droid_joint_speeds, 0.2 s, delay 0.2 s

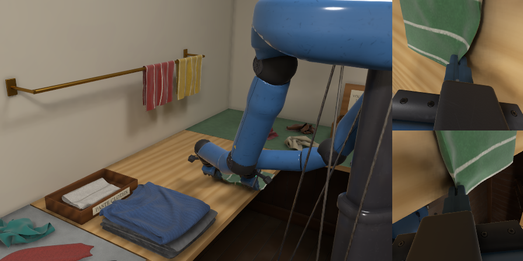R joints -49 20 61 -37 -88 12, 474 37 24, 39 -46 -80, 52 -61 60, 2. L joints 5 16 67 34 -64 -155, 614 154 25, 39 -46 -80, -52 61 -61, 3. Torso joints 751. Base. Camera -796 710 769, 90 -29 -33, -30 -96 2

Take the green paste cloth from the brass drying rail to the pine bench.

[-0.01, 0.00, 0.00, 0.00, -0.01, 0.00, 1.00, 0.00, -0.01, 0.01, 0.00, 0.00, 0.00, 1.00, 0.000, 0.000, 0.000, 0.00]
